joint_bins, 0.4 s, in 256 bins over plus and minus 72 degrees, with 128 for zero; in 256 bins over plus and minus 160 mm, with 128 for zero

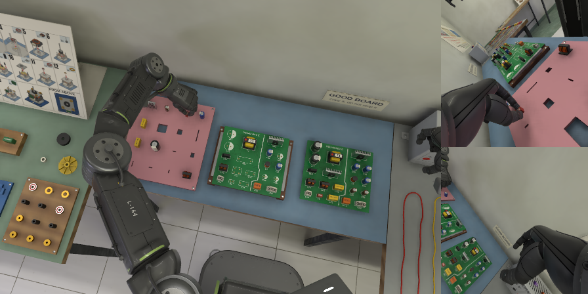R joints 153 59 -121 121 103 -69 44, 439 -199 356, 0 0 -100, 97 26 0, 29, tips 13 10 104, 12 68 105, 6 37 63, -8 34 56, -18 32 50. L joints 91 48 -116 54 144 -76 -105, 553 338 51, 0 0 -100, 11 99 0, 0, tips 12 -32 105, 13 -47 106, 6 -37 56, -8 -34 51, -17 -33 46. Torso joints 669. Base. Camera 152 145 1009, 31 7 -95, 22 -98 0

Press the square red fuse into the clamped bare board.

128 128 128 127 128 128 128 93 128 128 128 128 128 128 128 128 128 128 128 128 128 128 128 146 124 112 165 124 122 108 0 128 128 128 128 128 128 128 128 127 128 128 126 128 127 126 127 128 128 128
